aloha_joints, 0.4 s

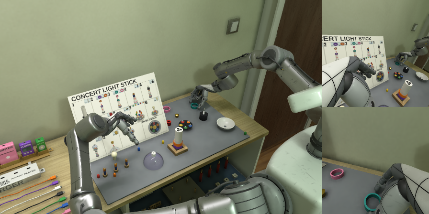R joints 96 43 -142 56 -146 -21 -39, 810 -291 30, 3 50 -87, 100 -7 0, 33, tips 13 17 134, 16 84 136, 7 47 80, -11 43 71. L joints 43 61 -28 85 -68 64 -172, 626 216 215, -29 -65 -71, -91 41 -1, 104, tips 9 10 133, 25 -112 135, 6 -113 135, -11 -113 131. Torso joints 642. Base. Camera -137 686 986, 64 -50 -59, -60 -80 3
[0.743, 1.061, -0.485, 1.491, -1.192, 1.110, -3.009, 1.00, 0.009, 0.010, 0.133, 0.025, -0.112, 0.135, 0.006, -0.113, 0.135, -0.011, -0.113, 0.131, 1.681, 0.746, -2.482, 0.983, -2.543, -0.359, -0.682, 0.32, 0.013, 0.017, 0.134, 0.016, 0.084, 0.136, 0.007, 0.047, 0.080, -0.011, 0.043, 0.071, 0.642, 0.000, 0.000, 0.000]

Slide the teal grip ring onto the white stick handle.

[0.743, 1.061, -0.485, 1.491, -1.192, 1.110, -3.009, 1.00, 0.009, 0.010, 0.133, 0.025, -0.112, 0.135, 0.006, -0.113, 0.135, -0.011, -0.113, 0.131, 1.674, 0.744, -2.475, 0.978, -2.541, -0.357, -0.688, 0.32, 0.013, 0.017, 0.134, 0.016, 0.084, 0.136, 0.007, 0.047, 0.079, -0.011, 0.043, 0.070, 0.642, 0.000, 0.000, 0.000]
